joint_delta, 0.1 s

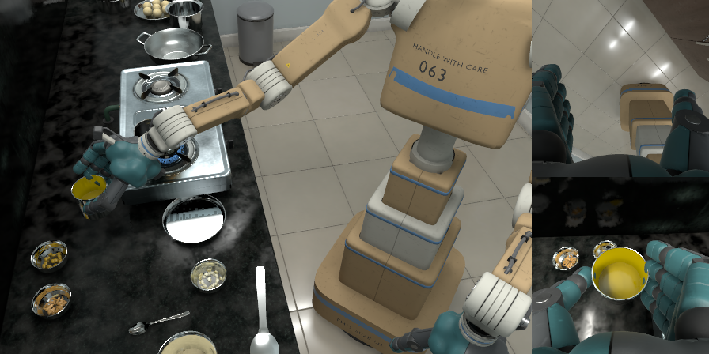R joints 40 34 66 -6 -70 137, 746 -592 201, 53 -58 -61, -74 -67 0, 73, tips 0 -52 180, 43 47 184, 14 47 184, -14 47 184, -43 47 184. L joints 50 14 62 16 -110 98, 653 241 109, 0 0 -100, 0 -100 0, 156, tips 0 97 180, 43 -93 183, 14 -93 183, -14 -93 183, -43 -93 183. Torso joints 566. Camera 1120 142 1008, -57 -38 -73, -56 83 0

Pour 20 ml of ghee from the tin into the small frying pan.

R483531548556473459485t500512499i500494500m500494499r500494500l500494500 L499500502500499500500
